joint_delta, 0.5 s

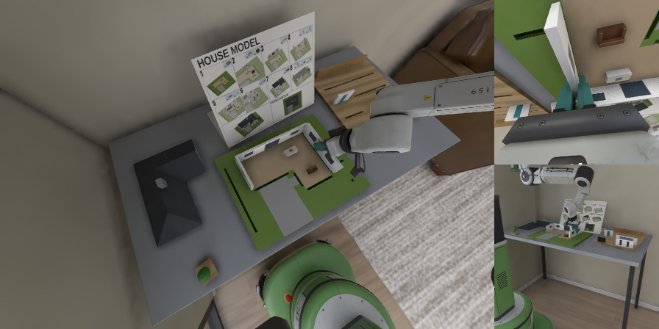R joints 93 94 -130 129 -141 41 -118, 607 -185 840, 43 0 -90, 2 100 1, 11. Torso joints 455. Base. Head -29 69. Camera 491 168 1350, 32 -17 -93, -48 -88 0

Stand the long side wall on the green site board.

R512481504496494514482489 B500500500 E500500
